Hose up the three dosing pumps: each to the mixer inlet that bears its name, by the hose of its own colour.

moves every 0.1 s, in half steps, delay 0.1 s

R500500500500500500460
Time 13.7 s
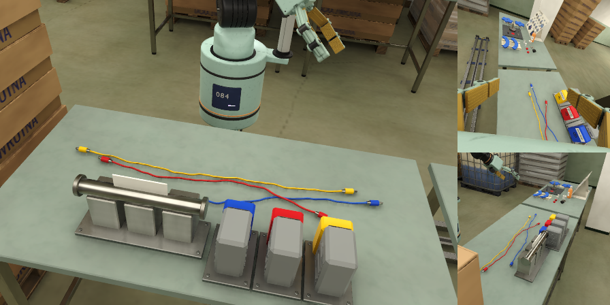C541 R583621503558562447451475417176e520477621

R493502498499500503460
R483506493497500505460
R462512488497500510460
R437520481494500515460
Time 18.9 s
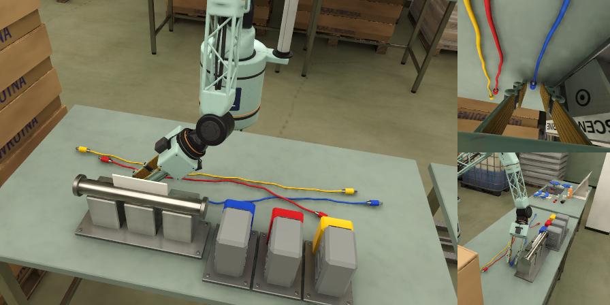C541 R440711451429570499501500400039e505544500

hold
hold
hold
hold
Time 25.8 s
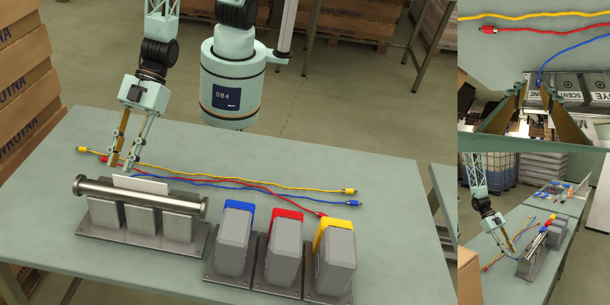C541 R434688455470571436590499456038e472515537

R492498526501540502500
R489500525501540502500
R489504525503540503500
R489504523503540503500
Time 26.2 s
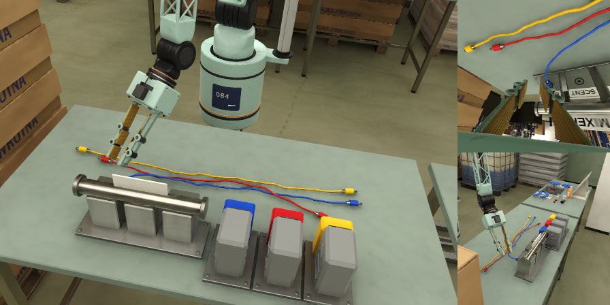C541 R432688461454571447574498433038e481514535

R491504522503540501500
R491504522501540502500
R491504524501540502500
R491506522503540501500
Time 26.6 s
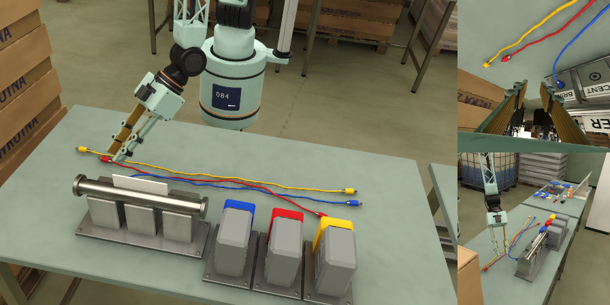C541 R430689466441571462553499415038e489515531

R489506523503540501500
R491506522503540501500
R491504524503538501500
R491504522501538502500
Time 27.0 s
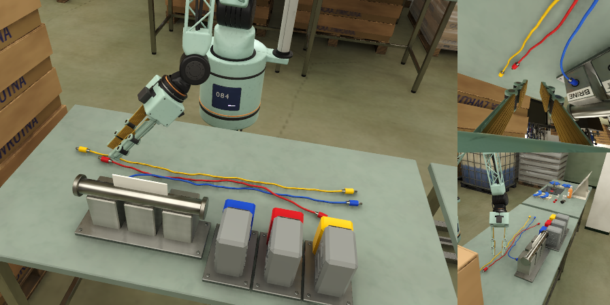C541 R428690471433572480527499404038e493518527

R489504523501540502500
R491506522503540501500
R491506522503538501500
R491504522501536502500
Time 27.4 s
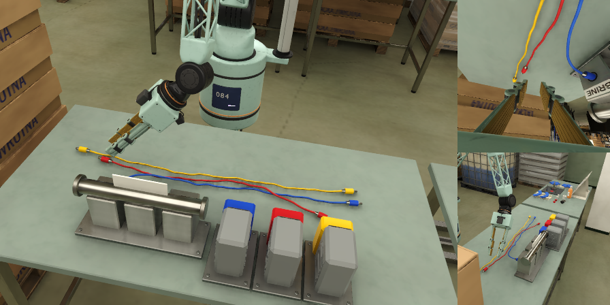C541 R426691476430572500499500400038e495521522

R491502522501534502500
R492504520502530499500
R494504513502522499500
R496502508501514502500
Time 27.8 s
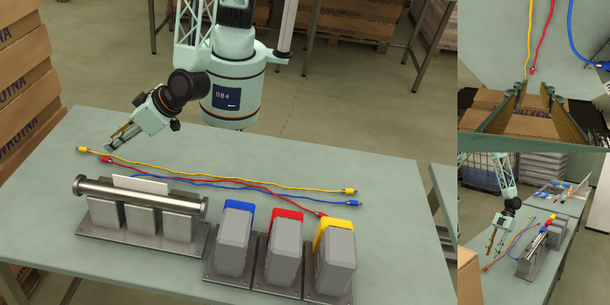C541 R424691480432572517476500403038e493525519

R499500504
R501500502500502500500
hold
hold
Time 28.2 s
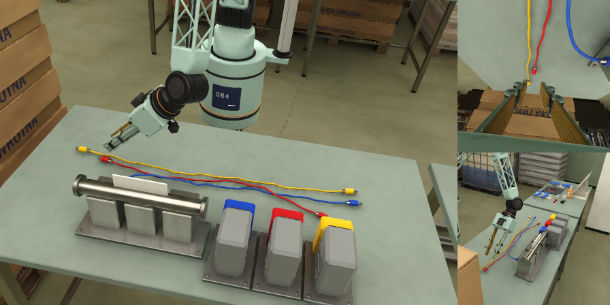C541 R424691481433571520471500404038e493526517

R494510502500500500493
R489520504
R482542508500502500500
R477556512
